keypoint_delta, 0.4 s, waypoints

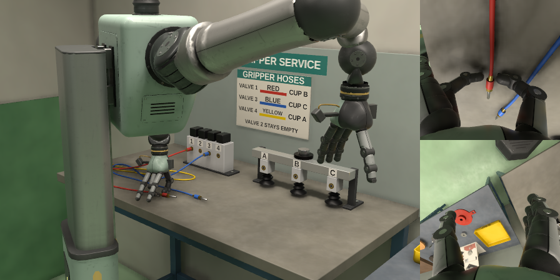R 305 334 1058, 0 100 0, -37 0 93, 126, tips 0 -75 145, 23 74 147, 0 74 147, -23 74 147. L -170 642 1670, 2 99 -14, 49 11 86, 20, tips 0 20 129, 23 -102 129, 0 -18 131, -23 -102 129. Base. Camera 645, 0 25 97, 100 0 0

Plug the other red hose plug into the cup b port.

R500500500t500500500i500500500m500500500r500500500 L500505499493499490506502512t500496500i500499500m500508500r500500500 B500500500
